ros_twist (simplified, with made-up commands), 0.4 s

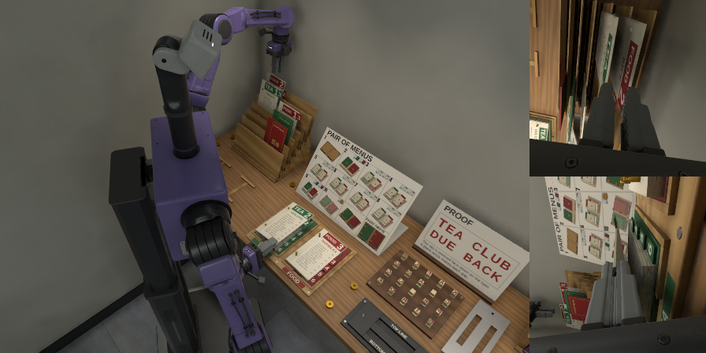R 285 -13 47, 89 46 0, 8 -15 -99, 2. L 458 590 370, -8 -3 -100, 88 46 -8, 13. Base. Camera 67 -757 1177, 17 68 -72, 97 -24 0

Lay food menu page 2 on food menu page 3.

right_twist: {linear: {x: 0.000, y: 0.000, z: 0.000}, angular: {x: 0.00, y: 0.00, z: 0.00}}
right_gripper: {position: 0.000}
left_twist: {linear: {x: -0.001, y: 0.014, z: -0.022}, angular: {x: -0.01, y: -0.02, z: 0.00}}
left_gripper: {position: 0.013}
cmd_vel: {linear: {x: 0.000, y: 0.000}, angular: {z: 0.000}}
